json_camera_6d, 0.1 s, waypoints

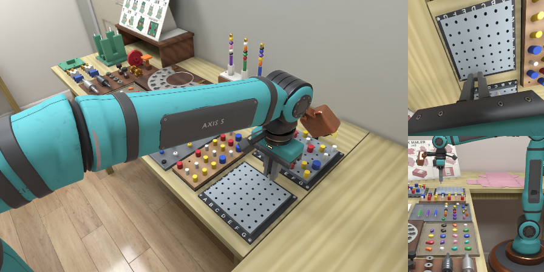R 167 92 655, 5 76 65, -66 -47 59, 10. Camera 565, -6 -76 -65
{"arm": {"position": [0.167, 0.092, 0.655], "rotation": [-0.753, 0.457, -0.473, -0.656, -0.466, 0.594], "gripper": 0.010}}

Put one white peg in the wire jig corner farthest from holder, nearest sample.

{"arm": {"position": [0.206, 0.114, 0.647], "rotation": [-0.750, 0.456, -0.478, -0.659, -0.461, 0.595], "gripper": 0.000}}
